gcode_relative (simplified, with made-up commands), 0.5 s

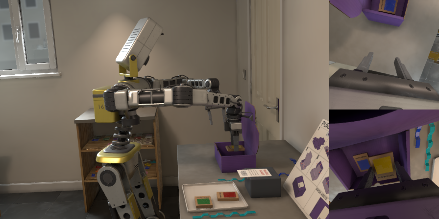R 539 -37 97, 0 0 -100, 23 -97 0, 57. L 441 243 151, 14 -24 -96, -97 -21 -9, 60. Base. Camera 614 -1614 565, -24 95 -18, 97 23 -6

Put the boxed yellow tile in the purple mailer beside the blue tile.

T1 G91 G1 X0.1 Y0.7 Z-31.6 A0.0 B0.0 C0.0 S53.2
